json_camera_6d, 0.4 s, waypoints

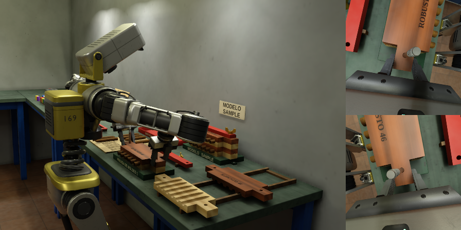R -60 194 1437, -23 83 50, 85 -8 52, 44. L -216 140 1683, 22 95 -23, -85 8 -52, 44. Base. Camera 1400, 3 -98 -19
{"right": {"position": [-0.060, 0.194, 1.437], "rotation": [-0.474, -0.546, 0.690, 0.849, -0.077, 0.522], "gripper": 0.044}, "left": {"position": [-0.216, 0.140, 1.683], "rotation": [0.477, -0.308, -0.823, -0.850, 0.077, -0.521], "gripper": 0.044}, "base": [0.000, 0.000, 0.000]}

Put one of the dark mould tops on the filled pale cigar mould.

{"right": {"position": [-0.060, 0.194, 1.437], "rotation": [-0.474, -0.546, 0.691, 0.849, -0.077, 0.522], "gripper": 0.064}, "left": {"position": [-0.217, 0.140, 1.683], "rotation": [0.478, -0.301, -0.825, -0.850, 0.076, -0.521], "gripper": 0.064}, "base": [0.000, 0.000, 0.000]}
